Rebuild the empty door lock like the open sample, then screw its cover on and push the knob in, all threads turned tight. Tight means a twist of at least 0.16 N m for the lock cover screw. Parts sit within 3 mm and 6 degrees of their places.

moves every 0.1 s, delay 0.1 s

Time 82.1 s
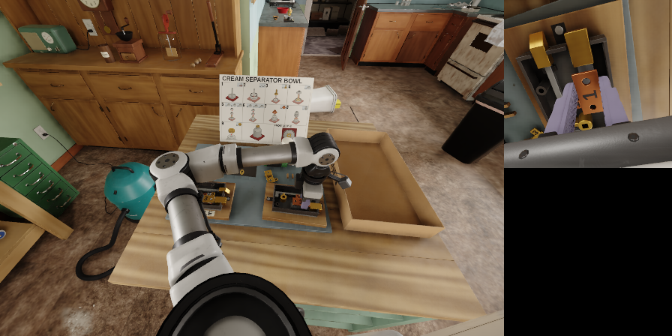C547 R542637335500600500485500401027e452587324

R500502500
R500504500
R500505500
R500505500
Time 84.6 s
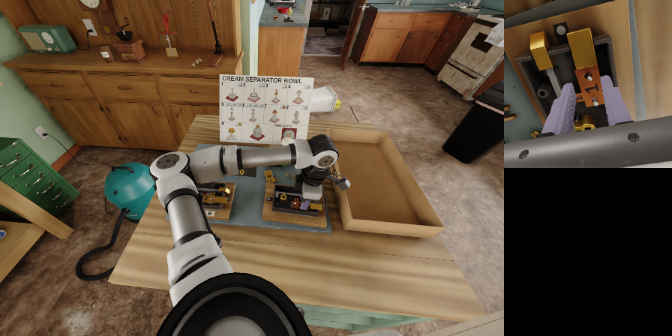C547 R542637336500600500484500401031e453586324

R465490524514508500504e467493480
R457494529518510501500e461496473
R454495531519510502507
R453495532519510503500
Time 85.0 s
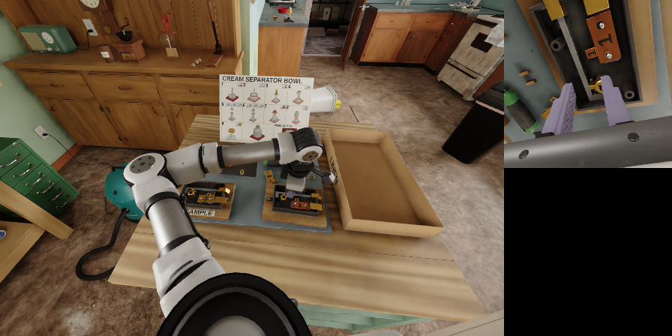C547 R529632346501598519474518405031e440583316

R452496531517511503509
R452497530514511504500
R453497529509510505500
R453499528504509505500
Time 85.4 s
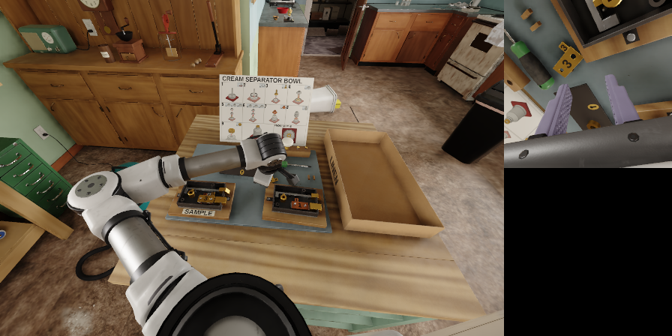C547 R509630359502591542458539418041e424581300

R453501526499509505500
R453502525494510505500e490495485
R453504524488510505500e496495495
R453505523484510504500
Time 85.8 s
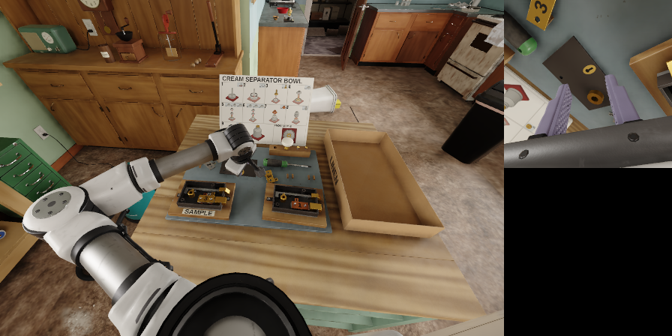C547 R489630371502591542445535425041e417578290

R454505522482511504500
R454505522481511504500
R457509520482510503500
R463516517485509502500
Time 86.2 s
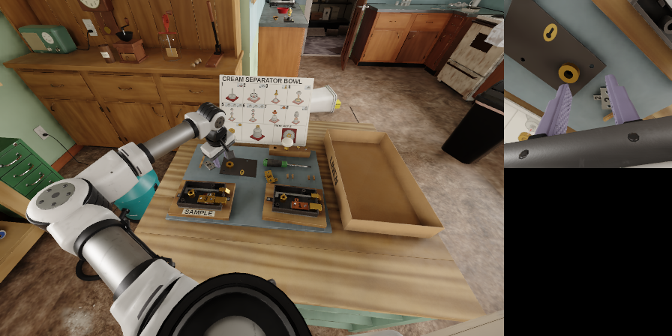C547 R468633381501599517431513428041e420575295

R474522512490506501500
R487526506495503501500
R496521502
R499511500
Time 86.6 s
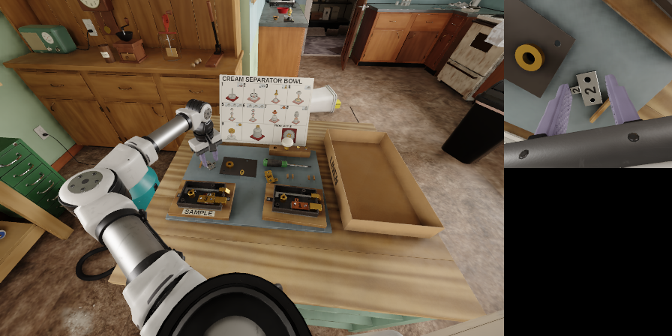C547 R457642386501600500425500434041e425578302

hold
R500500500500500500500
hold
hold
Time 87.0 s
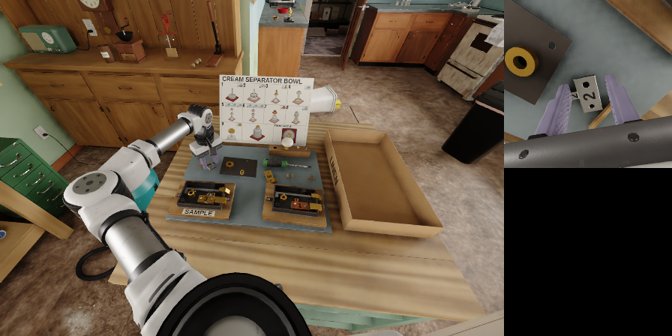C547 R457645386500600500425500434041e425579302

R501502502500499500500
R502505503
R501511502
R500514501
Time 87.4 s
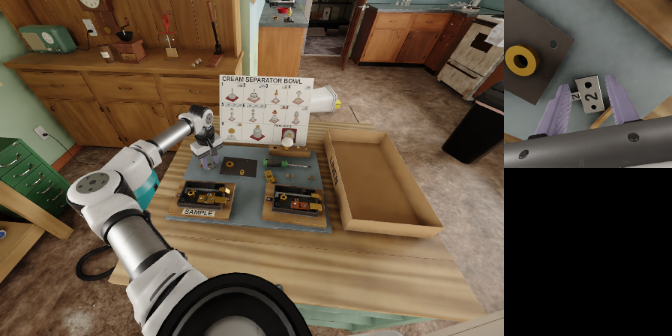C547 R457646387500600500425500434041e425580302

R500511500
R501506500
hold
R500501500
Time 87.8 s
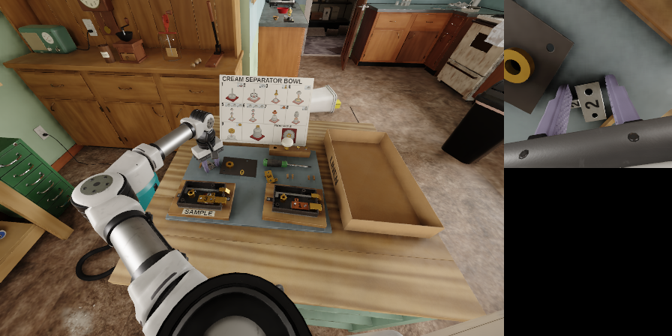C547 R457650387500600500425500434041e426582303

R500501500500500500460
hold
hold
hold
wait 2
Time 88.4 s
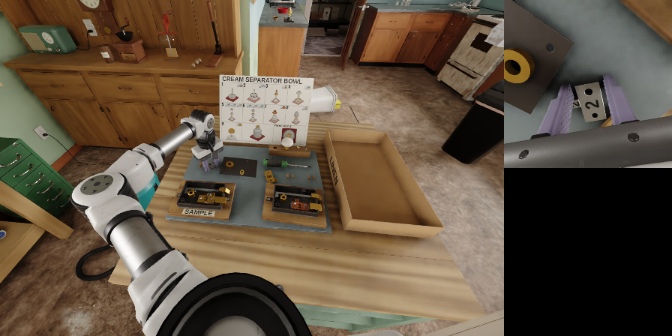C547 R457650387500600500425500434030e426582303

hold
hold
R500498500
R500494500
R500488500
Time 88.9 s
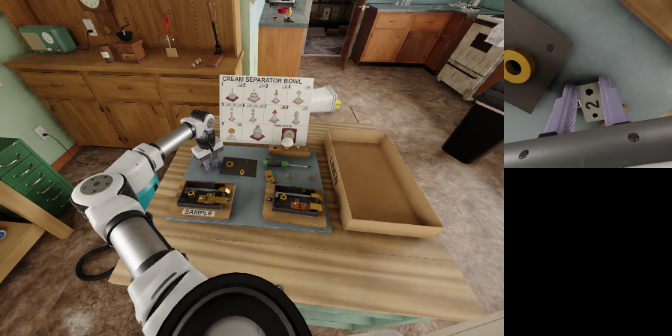C547 R457649387500600500425500434027e426582303

R500482500
R502474499500499500500
R507468496500498500500
R522474487500495500500e497490496
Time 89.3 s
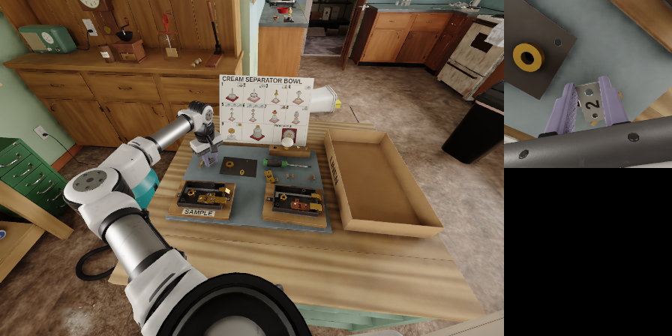C547 R458640387500600500426500433027e425578302

R538484478500491500500
R547493473500490500500
R548498472499489500500
R549500471499489499500
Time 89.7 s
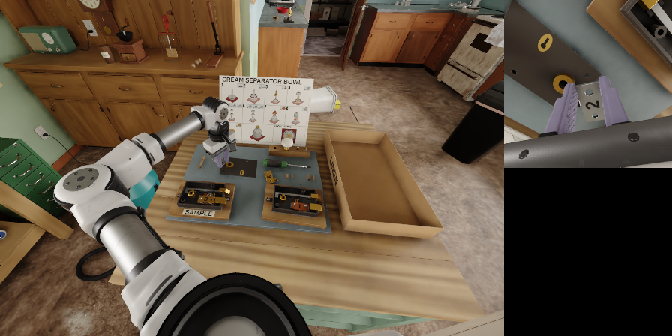C547 R474635377499600501435500424027e425575301

R549500471500489499500
R549500471500489499500
R549500472500489500500
R549500472500489500500
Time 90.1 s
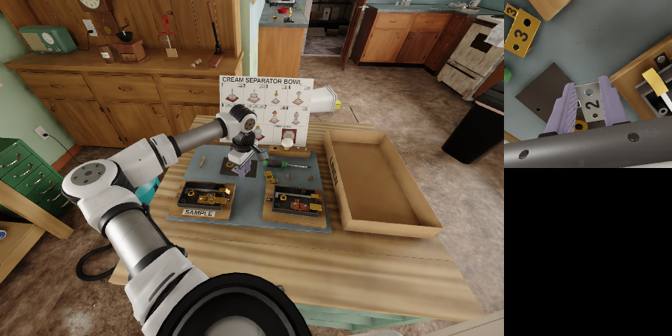C547 R495635365500600500448500414027e427574304

R549499472500489499500
R549499471500489499500
R549500471500489500500
R549500472499489500500
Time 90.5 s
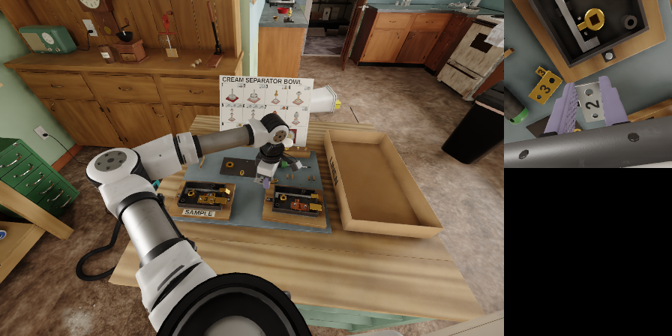C547 R516634352500600501463501407027e434573311

R549500472499489499500
R549499471500489499500
R547500472500489500500
R536506479500492500500
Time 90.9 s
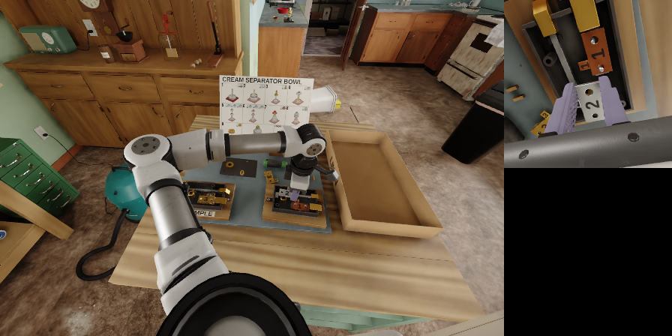C547 R537634340500600500479500402027e446572321

R522512487500495499500
R510509494
hold
R500500500
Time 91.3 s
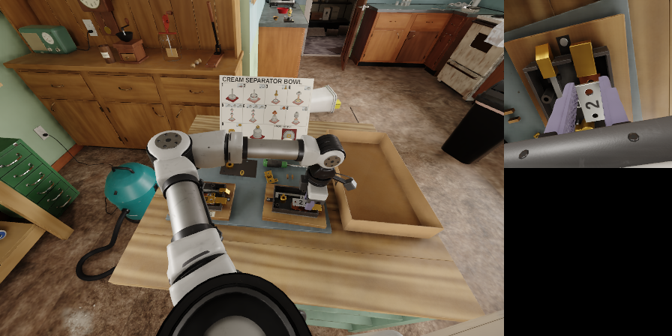C547 R545638335500600500485500401027e455573326

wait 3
R500501500
hold
R500501500
R500503500
